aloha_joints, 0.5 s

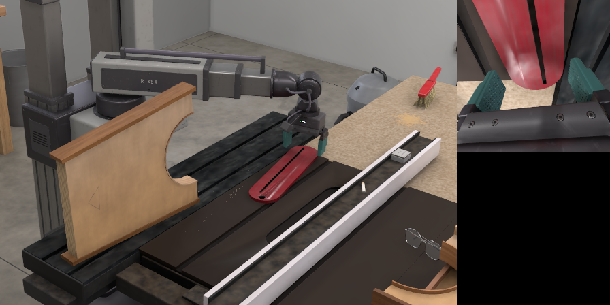R joints -30 66 66 0 -90 111, 510 269 33, 0 0 -100, -99 -16 0, 94. Torso joints 483. Camera 1441 -1340 955, -53 71 -46, 79 61 2
[-0.529, 0.066, 0.066, -0.001, -1.574, 1.941, 1.00, 0.483]

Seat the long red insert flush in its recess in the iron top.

[-0.529, 0.066, 0.066, -0.001, -1.574, 1.941, 1.00, 0.470]
